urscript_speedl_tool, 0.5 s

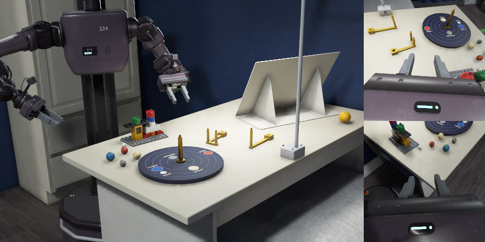R -460 492 1540, 82 58 -2, -3 0 -100, 45. L -18 465 1687, 32 53 -78, -92 -1 -39, 44. Base. Camera 604, -1 31 95, 100 3 0

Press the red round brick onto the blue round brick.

speedl(in_tool([-0.001, 0.001, 0.000, 0.00, 0.00, 0.00]), a=5) # right
rq_move(151) # right
speedl(in_tool([-0.018, -0.183, 0.047, -0.30, -0.06, 0.21]), a=5) # left
rq_move(152) # left
set_base([0.000, 0.000, 0.000])
